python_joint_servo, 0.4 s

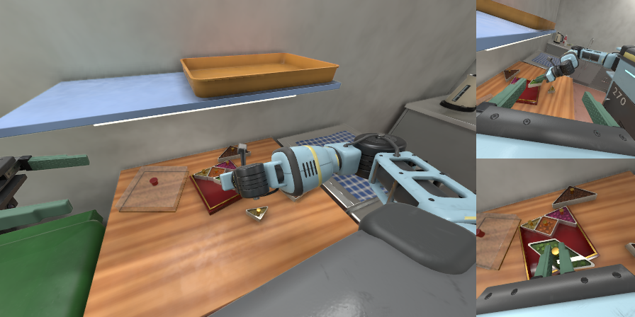R joints 96 44 -93 125 -152 82 90, 522 -171 121, 73 -3 -68, -5 -100 -2, 13. L joints 60 46 -16 116 -61 69 -33, 426 149 344, 5 -97 -22, -100 -6 5, 110. Torso joints 465. Base. Camera 153 -34 542, 70 -31 -65, -40 -92 0
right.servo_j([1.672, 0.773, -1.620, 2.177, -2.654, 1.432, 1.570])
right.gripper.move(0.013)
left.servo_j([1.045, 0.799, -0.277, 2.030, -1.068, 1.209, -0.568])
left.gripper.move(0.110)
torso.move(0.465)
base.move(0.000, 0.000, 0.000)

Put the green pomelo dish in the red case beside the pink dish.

right.servo_j([1.659, 0.698, -1.566, 2.010, -2.616, 1.580, 1.682])
right.gripper.move(0.000)
left.servo_j([1.044, 0.799, -0.277, 2.030, -1.068, 1.208, -0.569])
